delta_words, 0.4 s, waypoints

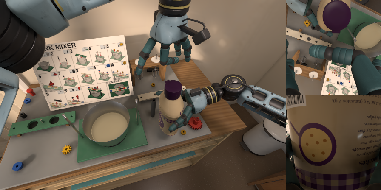R 78 393 261, -93 34 -15, 16 0 -99, 109, tips 18 -58 133, 19 67 129, -19 80 124, -19 -63 132. L 59 233 302, -1 100 0, -81 -1 -59, 36, tips 19 -22 107, 19 -75 127, -19 -75 127, -19 75 127. Base. Head 0 50. Camera 1429, 0 77 64, 100 0 0

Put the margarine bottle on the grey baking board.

R up 1 tipaway 0 close 14t501522504i500458505m500499501r501509503 L left 13 down 31 away 1 tipright 1 close 2t500498498i500500500m500500500r500500500 B500500500
